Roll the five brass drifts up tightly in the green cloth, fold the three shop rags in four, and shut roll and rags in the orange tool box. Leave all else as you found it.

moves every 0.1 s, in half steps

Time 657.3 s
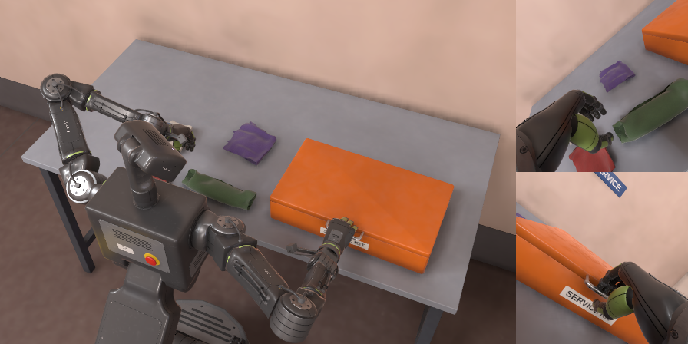C547 R556866520524582552534442574015t515532625i521562625m504562625r488563622l472566609e518803416 L434849591506600497451501413036t515478624i521427626m504428625r487427621l473425609e346784591

R499498502t500505500i500495500m500495500r500495500l500495500
Rt500505500i500495500m500495500r500495500l500495500
Rt500505500i500494500m500495500r500495500l500495500
Rt500505500i500494500m500495500r500495500l500495500
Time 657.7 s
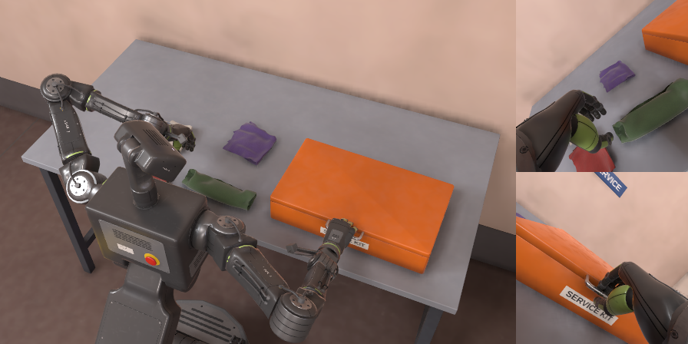C547 R556866520524582552534442574004t515538625i521557626m504556625r487558622l472559609e518803416 L434849591506600497451501413036t515478624i521427626m504428625r487427621l473425609e346784591

Rt500505500i500494500m500495500r500500499l500495500
Rt500504498i500497498m500500499r500498499l500496500
Rt501514494i499491496m500498498r500497499l501499500
Rt503525488i498486493m500496497r501497499l501498499
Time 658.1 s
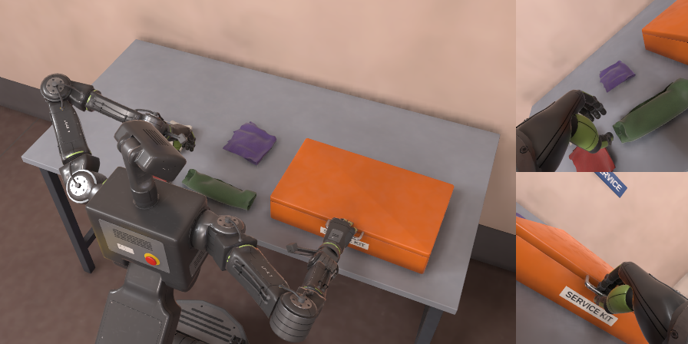C547 R557866521524582552534442575000t515541624i521554625m504553625r487556622l472556610e518803416 L434849591506600497451501413036t515478624i521427626m504428625r487427621l473425609e346784591

Rt504528486i498485493m501493497r501496498l501497499
Rt503526487i499485493r501495498
Ri500484493r500496499
R498488499i500485493r500497499
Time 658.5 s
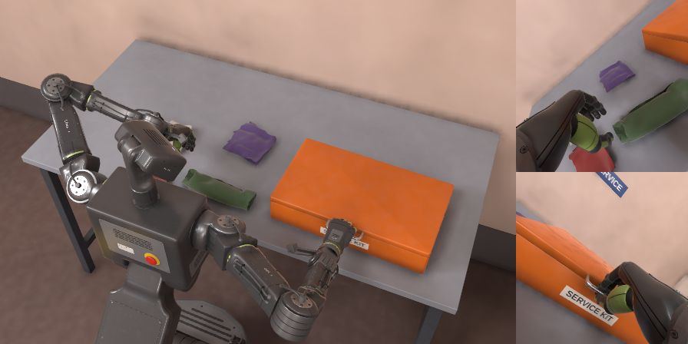C547 R557866521524582552533443575000t515543623i521553625m505551624r488554621l472557609e518803416 L434849592506600497451501413036t515478624i521427626m504428625r487427621l473425609e346784591

R497480500t503526487r500497499
R497468500r501496499l501496499
R499458502
R500456503
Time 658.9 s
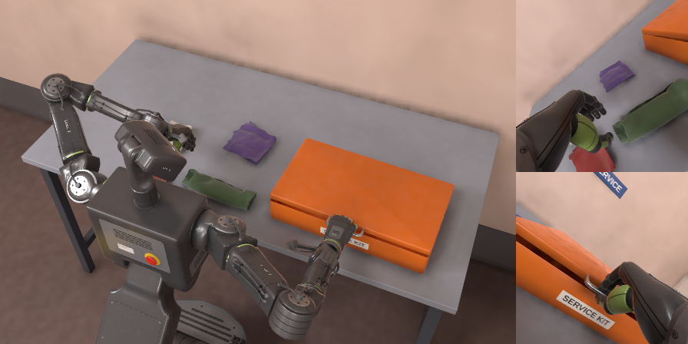C547 R557862521524582552533443575000t515543623i519553625m505551624r488554622l472557609e517800416 L434849592506600497451501413036t515478624i521427626m504428625r487427621l473425609e346784591

R500456503
R499456504
R499456504
R501456506
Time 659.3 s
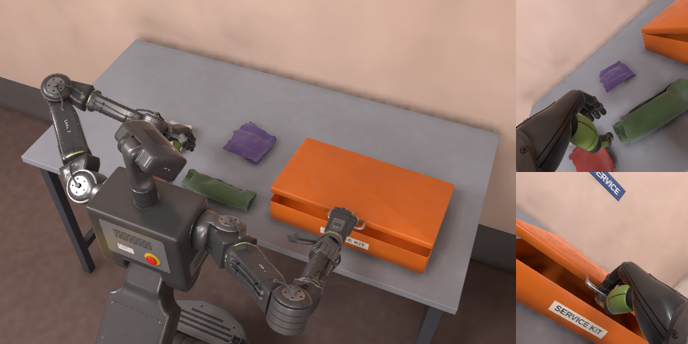C547 R557854522524582552533443575000t515543623i519553625m505551624r488554622l472557610e515795416 L434849591506600497451501413036t515478624i521427626m504428625r487427621l473425609e346784591

R501456506502502501500
R501460506m500497498r500496498
R501466506
R499472504
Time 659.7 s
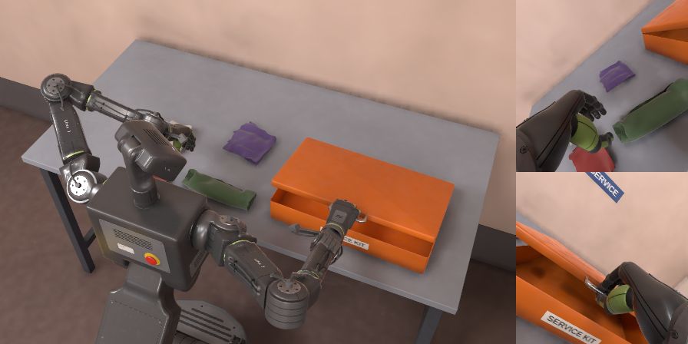C547 R558847524524582551533443575000t515543623i519553625m505550624r488553621l472557610e514790417 L434849592506600497451501413036t515478624i521427626m504428625r487427621l473425609e346784591

R499474502
hold
R498488499
hold
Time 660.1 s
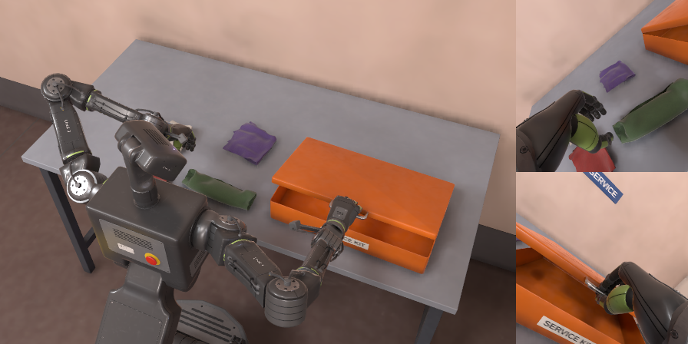C547 R558845524524582552533443575000t515543623i519553625m505551624r488553621l471557610e513789418 L434849592506600497451501413036t515478624i521427626m504428625r487427621l473425609e346784591

hold
R499480502t504525488i501486494m500498499l502495498
R501466506
R505454511
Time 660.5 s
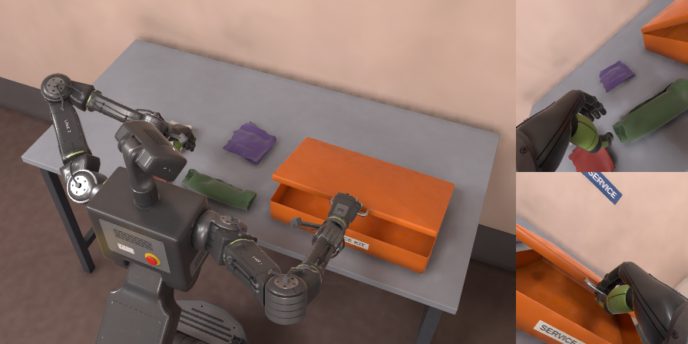C547 R559841525524582552533443575000t516543623i522552625m505551624r488553621l472557609e513787418 L434849592506600497451501413036t515478624i521427626m504428625r487427621l473425609e346784591

R506442516504502501500i498487495
R506438519506502499500
R507438522506502499500
R508438523506502499500
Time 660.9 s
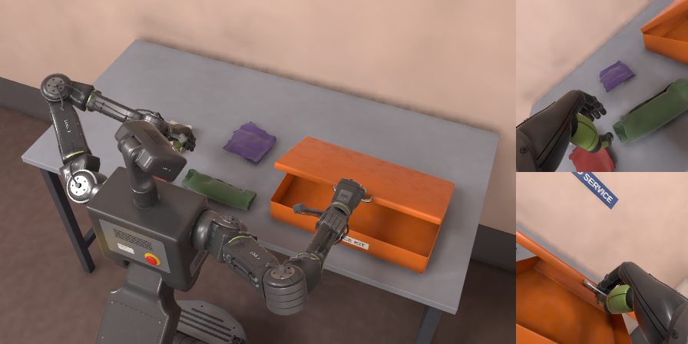C547 R561830530524581553533441574000t516543623i521553625m505551624r488553621l472557609e513782421 L434849592506600497451501413036t515478624i521427626m504428625r487427621l473425609e345784591

R509438526507502497500i498486494m500495498
R510440527507502497500
R512442528507502497500
R512442528507502497500i500484493r500498499
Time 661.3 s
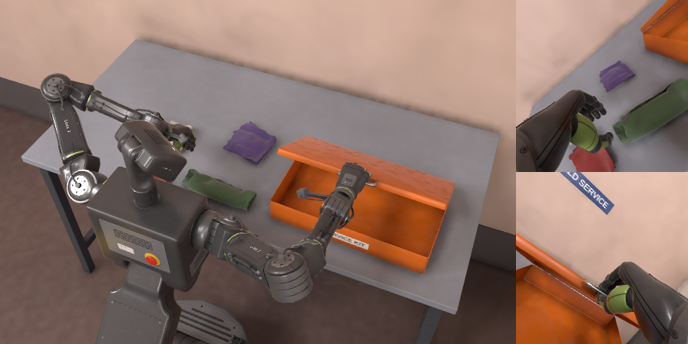C547 R564820536525579556532439572000t515544623i519552625m505549624r488552621l472557609e514777426 L434849592506600497451501413036t515478624i521427626m504428625r487427621l473425609e345784591

R513444531508502499500
R514444532508502499500
R515446535507502497500
R515446535507502497500
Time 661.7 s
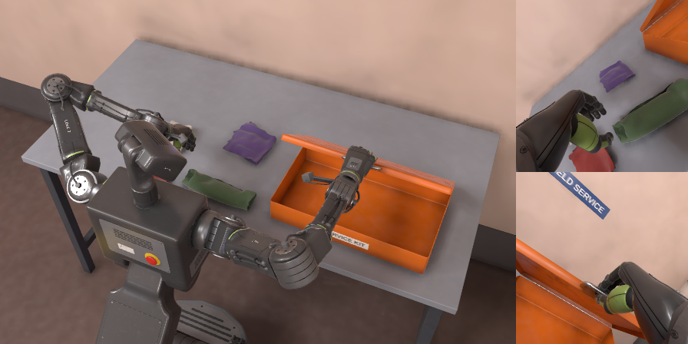C547 R567811543526577558531436570000t515543623i520552625m505549624r487552621l472557609e517772431 L434849592506600497451501413036t515478624i521427626m504428625r487427621l473425609e346784591

R516448536507502497500m500496498l502495498
R517450539508502496500
R517450539508502496500
R518452540507502497500r500499500
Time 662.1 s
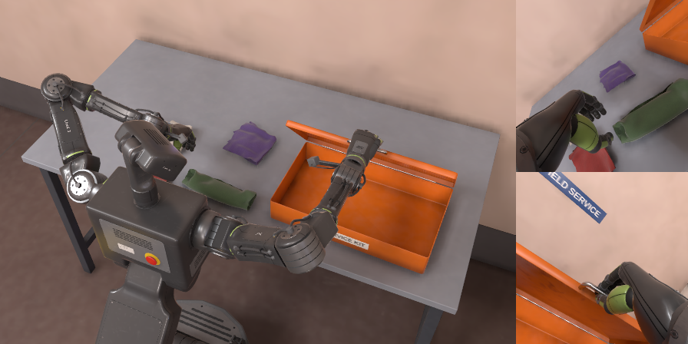C547 R571802553527575561530433568000t515543623i520552625m504549623r488551621l472557609e521768439 L434849592506600497451501413036t515478624i521427626m504428625r487427621l473425609e346784591

R517454541507502497500
R519456543508502499500
R521458544510502497500
R521462544
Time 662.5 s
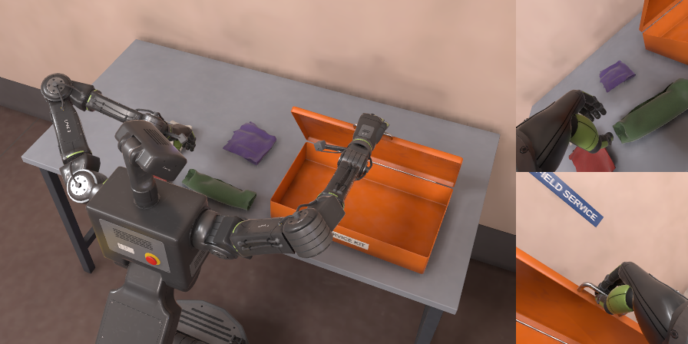C547 R576795563528572564529430566000t515543623i520552625m504548623r487551621l472557609e525766447 L434849592506600497451501413036t515478624i521427626m504428625r487427621l473425609e346784591

R519464543507502497500t504525488
R517468539507502497500i499484493
R516472533507502497500m500497498
R512476525
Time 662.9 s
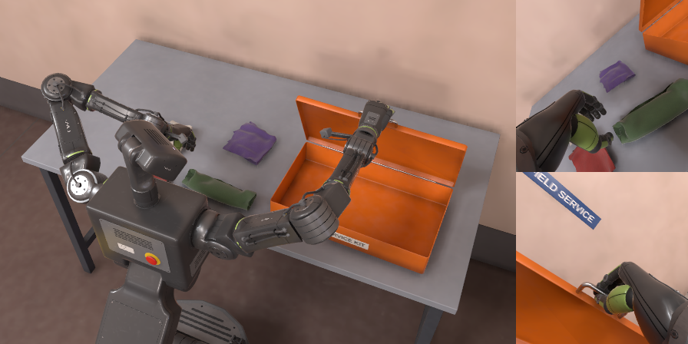C547 R580791571529570565529429564000t516543623i524551625m504548623r487551621l473557609e529765456 L434850592506600497451501413036t515478624i521427626m504428625r487427621l473425609e346784591

R506480516504502498500i496485492r501497499
R500486507
R496488499t504526488
hold
hold
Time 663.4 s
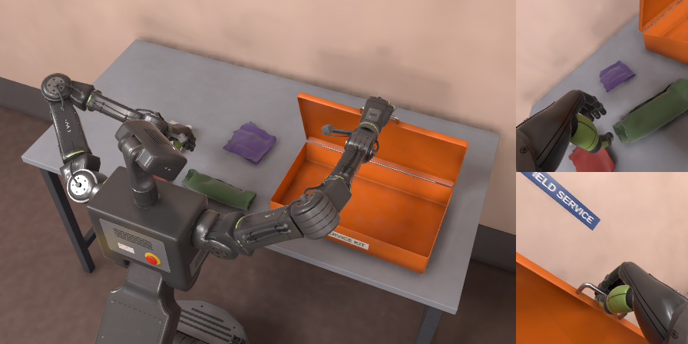C547 R581790574530569566528428563000t515543624i520551625m504548623r488550621l473556609e530764458 L434850592506600497451501413036t515478624i521427626m504428625r487427621l473425609e345784591

R501488506
R506486516503502500500i499485493
R510484527504502498500
R515484535504502498500
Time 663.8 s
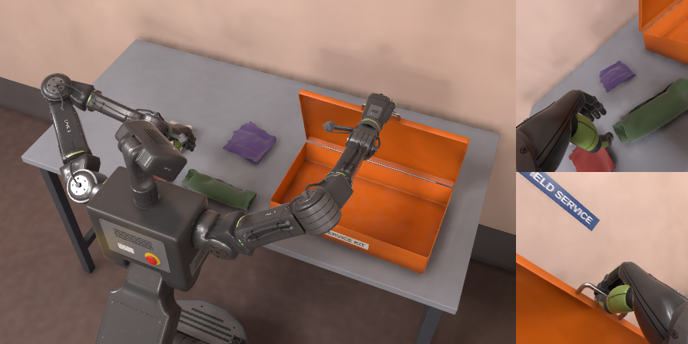C547 R582789577530568567528427562000t516543624i522550625m504548623r488550621l473557609e531764462 L434849592506600497451501413036t515478624i521427626m504428625r487427621l473425609e345784591

R518484540504502498500
R517486541504502498500i496485492
R517488539506502499500i496484492
R518490540t505526488
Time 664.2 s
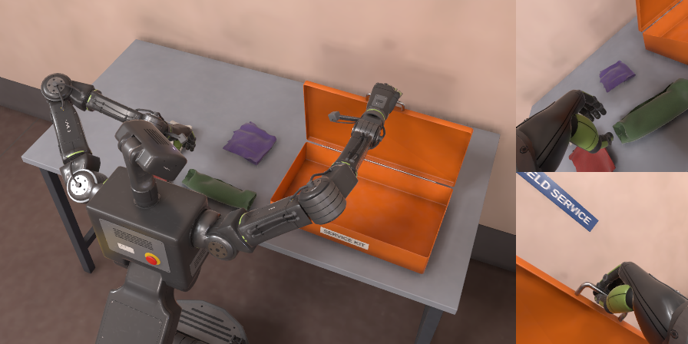C547 R587787587531565569527424560000t516543624i524549624m504548623r488549621l473556609e535766471 L434850592506600497451501413036t515478624i521427626m504428625r487427621l473425609e346784591

R518492540504500498500l501496499
R520494541504500498500
R520496541506502499500m500497499
R519496543504502498500t506525488i496483492
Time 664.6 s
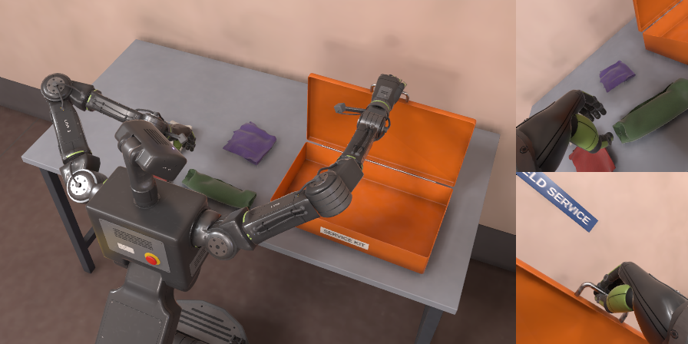C547 R592786597532563571526423558000t516544624i523550625m504548623r488549620l474557609e539771480 L434850592506600497451501413036t515478624i521427626m504428625r487427621l473425609e346784591

R517498541504502498500
R518500540506502499500m501497498
R517502534i496482491
R514502529504500498500t503528485i496484492r500501500l502496499
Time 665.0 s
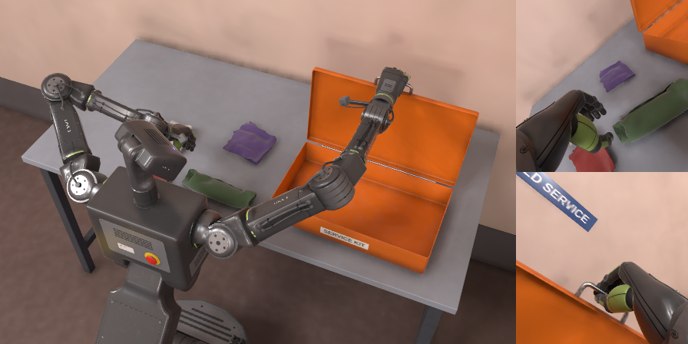C547 R596787607533561572525421556000t516544624i523550625m505547623r488548620l474556609e543776489 L434850592506600497451501413036t515478624i521427626m504428625r487427621l473425609e346784591

R509502521i497485493r500499500l503496499
R508500513l503497499
R504498505t504527486r500499500
Rl497501500
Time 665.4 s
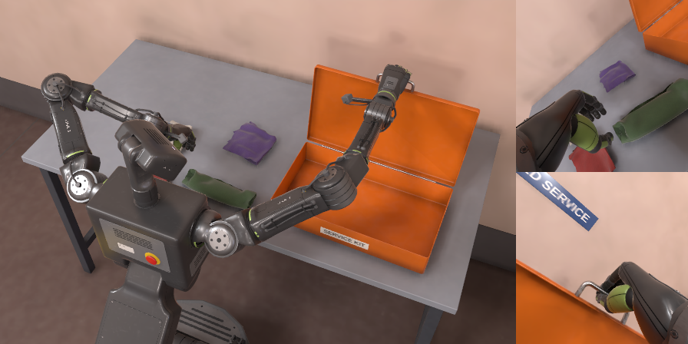C547 R598788611533560573524420555000t514545623i516553625m505548623r488548620l476556609e545781493 L434850592506600497451501413036t515478624i521427626m504428625r487427621l473425609e346784591

Rr500499500
hold
R498496499l500499500
R500496503
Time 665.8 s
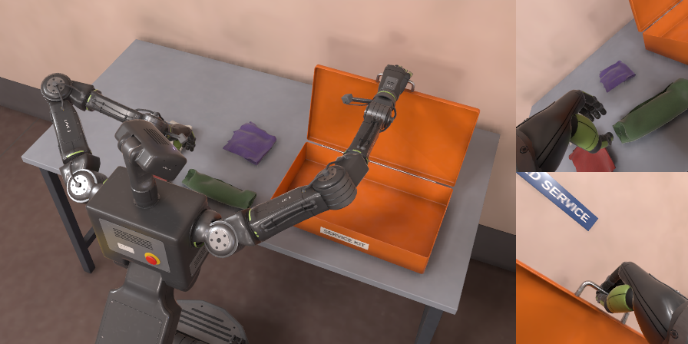C547 R598788611533560573525420555000t514545623i517553626m505548623r488547620l473558609e545781493 L434849592506600497451501413036t515478624i521427626m504428625r487427621l473425609e346784591

R503498507503502500500
R505500511
R504500515
R506500519501500498500
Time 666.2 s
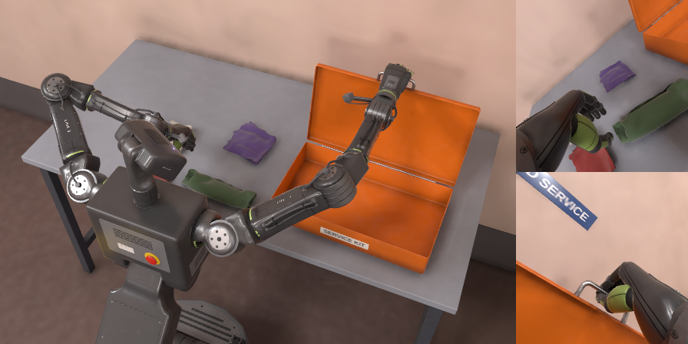C547 R599788613534559573525419554000t514545623i517553626m505548623r488547620l473558609e545783496 L434849592506600497451501413036t515478624i521427626m504428625r487427621l473425609e346784591

R506502519
R506502519503500500500
R506502516
R507502515501500498500
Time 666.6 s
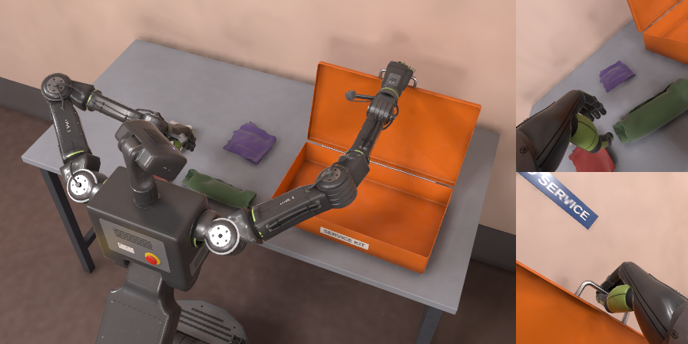C547 R601790618534558574524419553000t514545623i517553626m505548623r488547620l473558609e547790501 L434850592506600497451501413036t515478624i521427626m504428625r487427621l473425609e346784591

R504502512501500498500
R503500510
R501498506
hold
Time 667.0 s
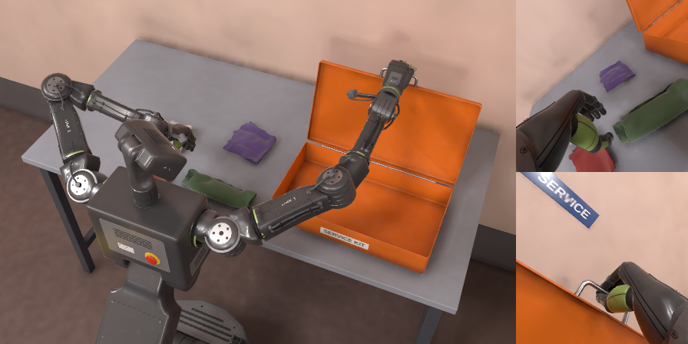C547 R602791621534558574524418553000t514545623i517553626m505548623r488547620l473558609e547794505 L434850592506600497451501413036t515478624i521427626m504428625r487427621l473425609e346784591

hold
hold
R498496499
R499498502503500500500l499498499
R501498506
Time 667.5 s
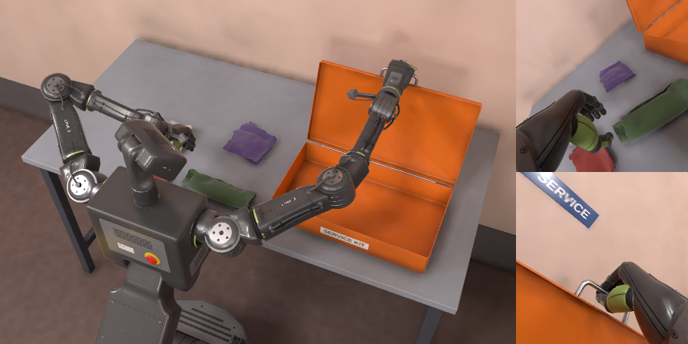C547 R603791621534558575524418552000t514545623i517553626m505548623r488547620l473558609e547795505 L434849592506600497451501413036t515478624i521427626m504428625r487427621l473425609e346784591

R501498508e496506517
R501498508r500499500e493498517
R500498507501500498500e494498515
R498498506
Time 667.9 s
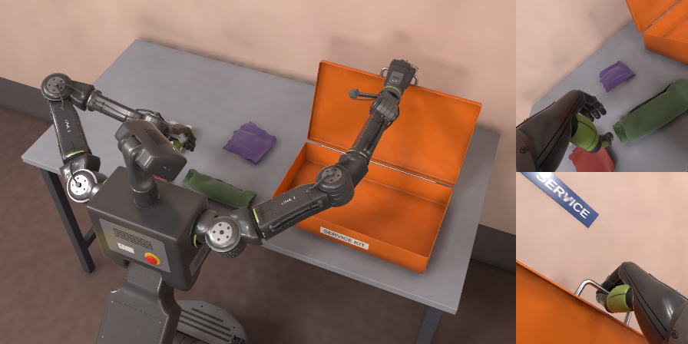C547 R604791623534556575524417551000t514545623i517553626m505548623r488546620l472556608e547796508 L434850592506600497451501413036t515478624i521427626m504428625r487427621l473425609e346784591

R497496505
Rr500499500
hold
hold
R495494497t504522488i503484493m500499499r500502500l500501501
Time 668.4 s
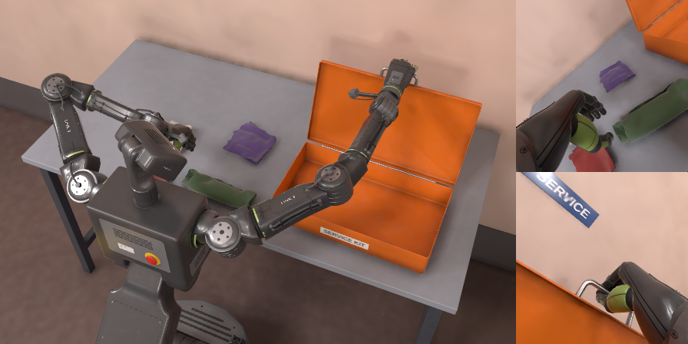C547 R604792624534556575523417551000t514545623i517553626m505548623r488545620l472556608e546796509 L434849592506600497451501413036t515478624i521427626m504428625r487427621l473425609e346784591

R495494494t502506495i503496497m499507501r499509501l500506501
R492492490t501486500i502513501m499512502r499519501l500511501
R490490486t499478502i500516501m499517503
R489490485497500500500t500478503i501514501m500514502r500509500l500508500
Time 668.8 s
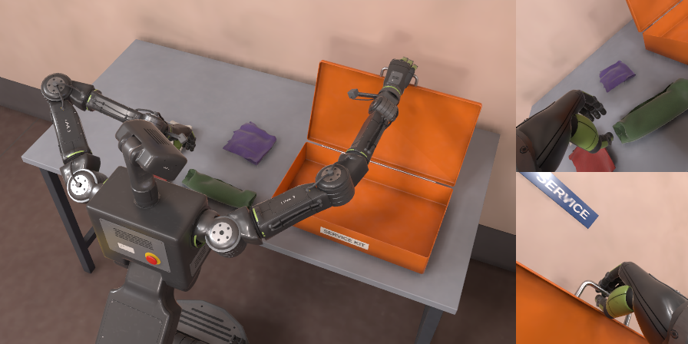C547 R603790622534556576523417551010t515536622i522562626m504560625r487561621l472566610e547794507 L434850592506600497451501413036t515478624i521427626m504428625r487427621l473425609e345784591

R489494488t500487502i500506500r500507500
R492500490t500490502
R494502491t500492501
R496502492t500492501
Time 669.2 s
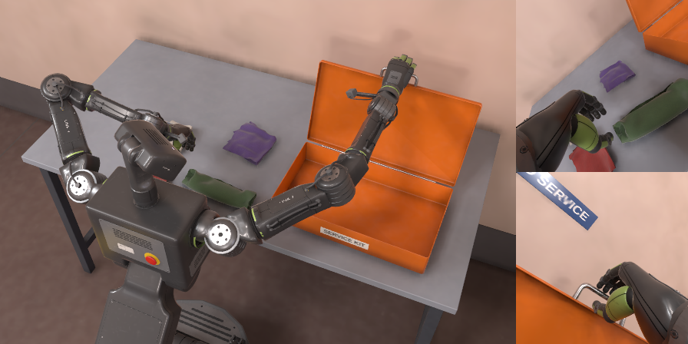C547 R602789620534557575523418552024t515529624i522568626m504568626r487568621l472570610e546791504 L433849592506600497451501413036t515478624i521427626m504428625r487427621l473425609e346784591

hold
Rt500492502i499499500
Ri499499499
Rt500491502
hold
